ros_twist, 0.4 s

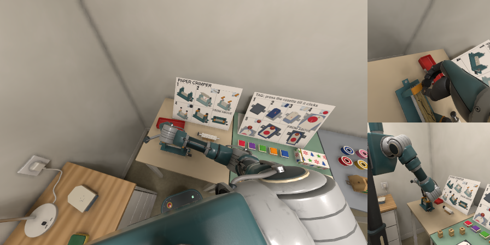R 477 -14 104, 0 -1 -100, 100 3 0, 19, tips 15 30 124, 23 65 125, 6 63 125, -9 40 61, -21 39 55. Base. Head -17 57. Camera 120 -24 779, 52 -15 -84, -29 -96 0

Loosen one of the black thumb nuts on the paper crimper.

twist: {linear: {x: 0.000, y: 0.000, z: 0.002}, angular: {x: 0.01, y: 0.00, z: 1.85}}
gripper: {position: 0.005}
thumb: {thumb_x: 0.000, thumb_y: 0.003, thumb_z: 0.000}
index: {index_x: 0.000, index_y: 0.000, index_z: 0.000}
middle: {middle_x: 0.000, middle_y: 0.000, middle_z: 0.000}
ring: {ring_x: 0.000, ring_y: 0.000, ring_z: -0.008}
little: {little_x: -0.001, little_y: 0.000, little_z: -0.004}
cmd_vel: {linear: {x: 0.000, y: 0.000}, angular: {z: 0.000}}
head: {pan: 0.00, tilt: 0.00}
